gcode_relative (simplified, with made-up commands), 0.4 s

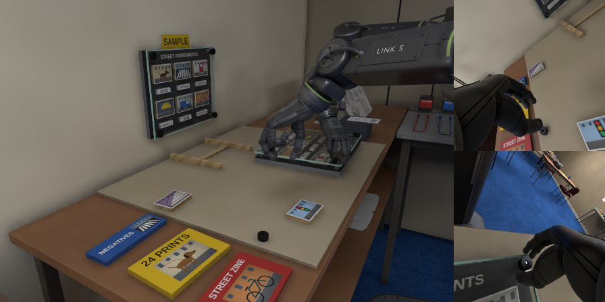R 370 3 59, 1 -1 -100, -56 83 -1, 29, tips 12 18 104, 20 60 105, 5 61 105, -8 34 53, -18 33 47. L 481 322 171, 0 0 -100, -100 0 0, 25, tips 12 -20 104, 20 -58 106, 5 -59 105, -8 -34 55, -18 -33 50. Base. Camera 391 951 394, 30 -90 -32, -95 -31 -2

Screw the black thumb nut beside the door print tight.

T1 G91 G1 X-1.1 Y0.6 Z-0.2 A-0.2 B0.4 C35.5 S26.1
T1 M100 (ring) 0.1 0.1 1.7
T1 M100 (little) 0.0 -0.2 1.0
T2 G91 G1 X0.0 Y0.0 Z0.0 A0.0 B0.0 C0.0 S25.1
